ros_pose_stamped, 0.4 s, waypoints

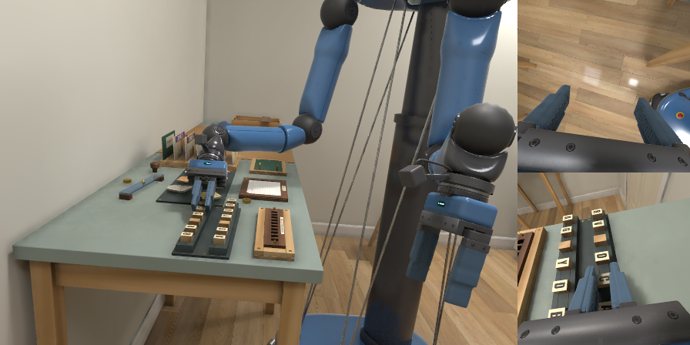R 574 -52 44, 43 69 -58, 85 -53 0, 21. L 430 460 86, 31 9 -95, -45 -87 -23, 94. Base. Camera 896 736 348, -50 -83 -25, -86 50 7
right_pose: {position: {x: 0.5744, y: -0.0515, z: 0.0441}, orientation: {x: -0.777, y: -0.432, z: -0.401, w: 0.223}}
right_gripper: {position: 0.0208}
left_pose: {position: {x: 0.4296, y: 0.4602, z: 0.0855}, orientation: {x: -0.955, y: 0.246, z: -0.143, w: 0.083}}
left_gripper: {position: 0.0940}
base: {forward: 0.0000, left: 0.0000, turn_left: 0.000}

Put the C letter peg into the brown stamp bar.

right_pose: {position: {x: 0.5699, y: -0.0413, z: 0.0709}, orientation: {x: -0.777, y: -0.431, z: -0.401, w: 0.222}}
right_gripper: {position: 0.0002}
left_pose: {position: {x: 0.4297, y: 0.4602, z: 0.0854}, orientation: {x: -0.955, y: 0.246, z: -0.143, w: 0.083}}
base: {forward: 0.0000, left: 0.0001, turn_left: 0.000}
